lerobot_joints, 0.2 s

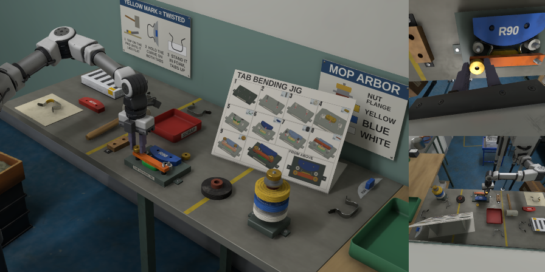R joints -12 103 93 110 78 82 -106, 579 -324 867, 0 0 -100, 16 -99 0, 29. Torso joints 568. Base. Camera -415 -1463 1816, 65 56 -52, 66 -75 2
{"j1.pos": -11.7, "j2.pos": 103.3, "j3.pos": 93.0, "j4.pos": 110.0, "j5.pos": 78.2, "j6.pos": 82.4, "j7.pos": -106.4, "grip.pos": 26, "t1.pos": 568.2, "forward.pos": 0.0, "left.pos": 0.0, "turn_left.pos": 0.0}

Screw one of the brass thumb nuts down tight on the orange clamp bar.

{"j1.pos": -11.8, "j2.pos": 101.6, "j3.pos": 91.7, "j4.pos": 110.4, "j5.pos": 79.8, "j6.pos": 84.0, "j7.pos": -77.6, "grip.pos": 21, "t1.pos": 568.2, "forward.pos": -0.1, "left.pos": 0.0, "turn_left.pos": 0.0}
